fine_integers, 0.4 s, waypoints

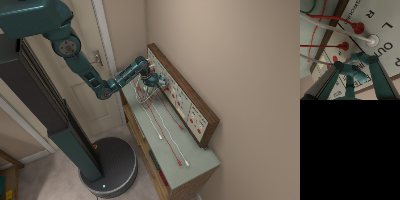R 547 -1 1028, 79 -12 -61, 62 13 78, 21, tips 0 29 106, 10 6 150, -13 7 152. Base. Camera 151 -727 1864, 23 59 -77, 92 -39 -2
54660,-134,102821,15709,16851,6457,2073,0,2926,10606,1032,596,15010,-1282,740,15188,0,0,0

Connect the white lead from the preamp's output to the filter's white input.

54760,-84,102819,15697,16857,6465,3690,0,2931,10675,2161,1257,14882,-2308,1305,15180,4,0,1
